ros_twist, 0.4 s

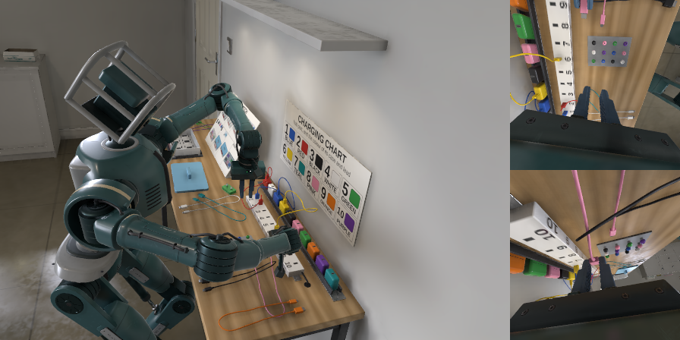R 475 11 72, -22 68 -70, -95 -31 0, 16. L 390 147 184, -1 4 -100, -98 -18 0, 19. Base. Camera 404 -983 910, 1 87 -49, 100 3 6

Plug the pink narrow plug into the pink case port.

right_twist: {linear: {x: 0.183, y: -0.068, z: 0.096}, angular: {x: -0.14, y: -0.01, z: -0.76}}
right_gripper: {position: 0.000}
left_twist: {linear: {x: 0.045, y: -0.140, z: -0.066}, angular: {x: 0.29, y: 0.06, z: 0.04}}
left_gripper: {position: 0.019}
cmd_vel: {linear: {x: 0.000, y: 0.000}, angular: {z: 0.000}}
